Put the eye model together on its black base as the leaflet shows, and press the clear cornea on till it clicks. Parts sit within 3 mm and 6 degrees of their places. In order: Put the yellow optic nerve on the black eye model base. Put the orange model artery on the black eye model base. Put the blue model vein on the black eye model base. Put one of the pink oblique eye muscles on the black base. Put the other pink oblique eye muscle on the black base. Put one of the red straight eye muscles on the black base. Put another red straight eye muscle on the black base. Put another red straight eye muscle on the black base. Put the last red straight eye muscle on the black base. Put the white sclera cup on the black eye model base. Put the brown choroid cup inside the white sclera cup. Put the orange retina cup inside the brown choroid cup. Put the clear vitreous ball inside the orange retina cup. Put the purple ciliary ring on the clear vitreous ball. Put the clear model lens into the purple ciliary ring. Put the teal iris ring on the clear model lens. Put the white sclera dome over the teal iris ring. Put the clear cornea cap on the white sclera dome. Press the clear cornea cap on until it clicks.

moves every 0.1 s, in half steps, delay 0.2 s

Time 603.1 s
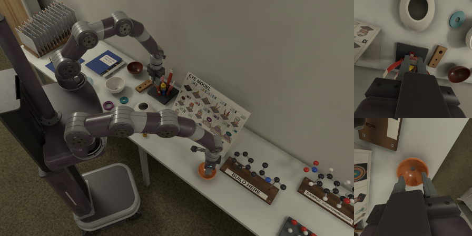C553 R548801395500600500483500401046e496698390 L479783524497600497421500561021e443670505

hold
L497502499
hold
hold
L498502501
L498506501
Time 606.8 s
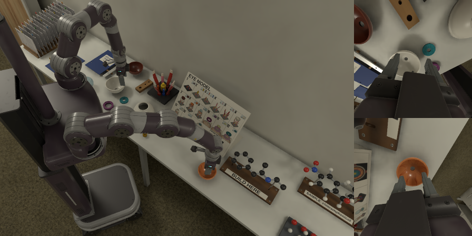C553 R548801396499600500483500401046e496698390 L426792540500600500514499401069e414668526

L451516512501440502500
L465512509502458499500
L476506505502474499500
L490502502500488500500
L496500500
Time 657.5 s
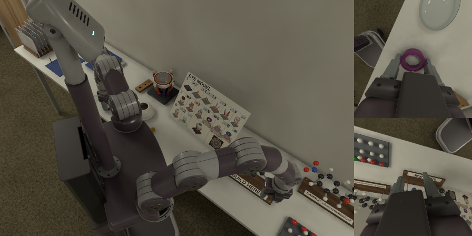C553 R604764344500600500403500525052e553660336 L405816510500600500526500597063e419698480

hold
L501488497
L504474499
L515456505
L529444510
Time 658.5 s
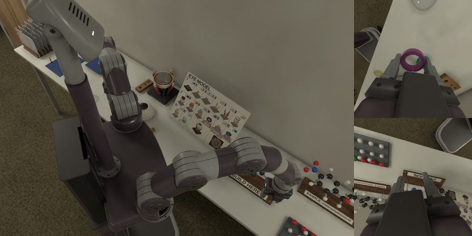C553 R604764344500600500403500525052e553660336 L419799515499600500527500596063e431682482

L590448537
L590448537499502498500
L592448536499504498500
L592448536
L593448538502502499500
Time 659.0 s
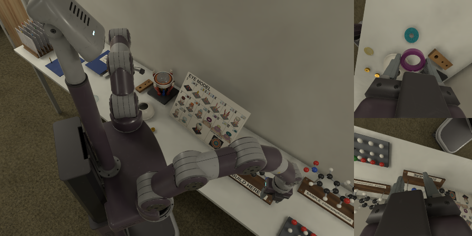C553 R604764344500600500403500525052e553660336 L444786525499600499530501595063e447673484

L592448536502502499500
L591448539502504499500
L593456538499504498500
L592468536499504498500
L585482533
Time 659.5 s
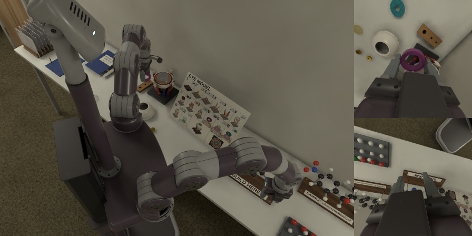C553 R604764344500600500403500525052e553659336 L468774535499600500533501595063e462670484

L570492528
L546500519502502499500
L526502512
L510502503
hold
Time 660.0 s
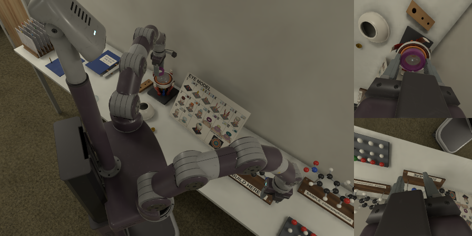C553 R604764344500600500403500525052e553659336 L485772541499600499534501594063e471675486

L499498496
hold
hold
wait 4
L503498497
L509500495
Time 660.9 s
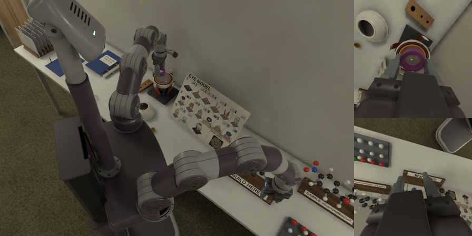C553 R604764344500600500403500525052e553659336 L485772541500600500534500594063e471676486

L512502493
L516504492
L517504494
L515506494
L509508495
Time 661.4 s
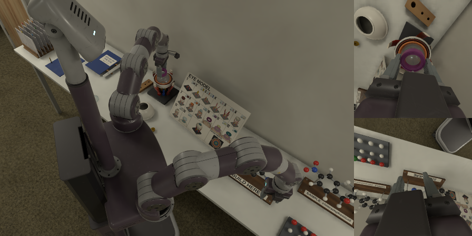C553 R604764344500600500403500525052e553659336 L489774540499600500534500594063e473676485

L502508495
L500506496
L499504498
hold
hold
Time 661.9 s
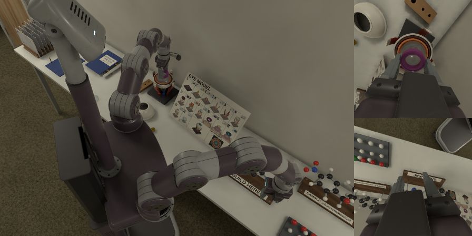C553 R604764344500600500403500525052e553659336 L490776540499600500534500594063e474678486

L499498496500500500511
hold
L499498498
hold
hold
L499488496
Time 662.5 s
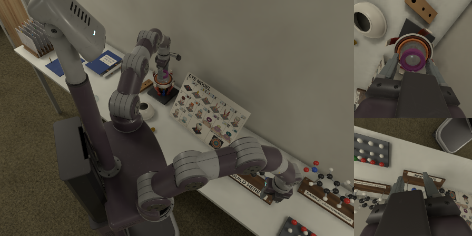C553 R604764344500600500403500525052e553659336 L490776540500600500534501594074e474679486

L499478496
L495468491
L488460485500500500497
L476464468500502500500
L465476451500504500497
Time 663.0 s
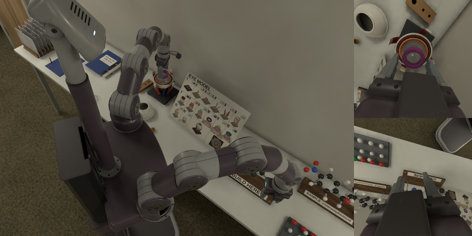C553 R604764344500600500403500525052e553659336 L489771539500600500534500594071e473673484

L452494433500506500500
L443512421498506501496
L439528416498506501500
L442536417500506500497
L440544418500506500500
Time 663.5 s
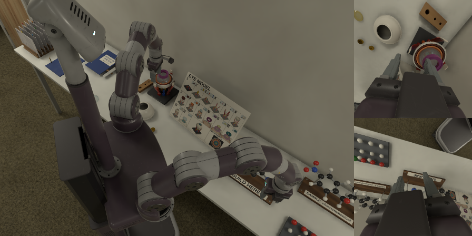C553 R604764344500600500403500525052e553659336 L477771522500600500539500592064e467662477

L443548421498504501497
L444550423498504501500
L444550423500506500496
L443550421500506500500
L444550423500504500500
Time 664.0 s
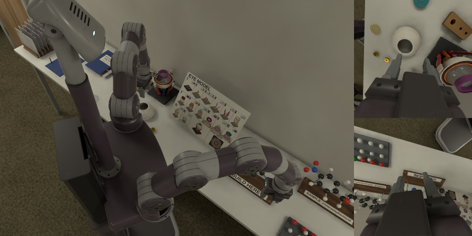C553 R604764344500600500403500525052e553659336 L461785502500600500543500590054e459663475

L443552421500506500500
L444552425500506500500
Re500498500 L446552424500504500500e454550462
L448552428500504500497
L453548436500504500497
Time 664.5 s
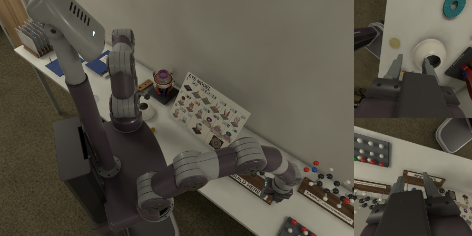C553 R604764344500600500403500525052e553659336 L446799482500600500547500588054e447672474

L462542448498504501500
L472532465
L482520481501502502500
hold
L497500499
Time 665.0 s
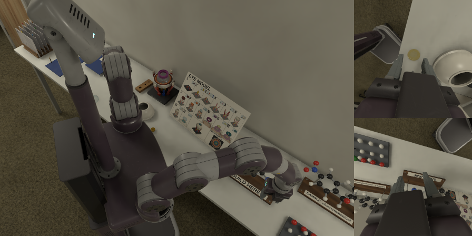C553 R604764344500600500403500525052e553659336 L437810470500600500550500586051e440683462

hold
hold
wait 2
L497500499
L496500501
hold
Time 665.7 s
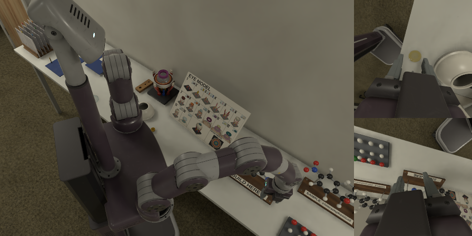C553 R604764344500600500403500525052e553659336 L437810470499600500550500586051e440684460

hold
L499498498
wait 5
L500504500
L503510501
L507520502
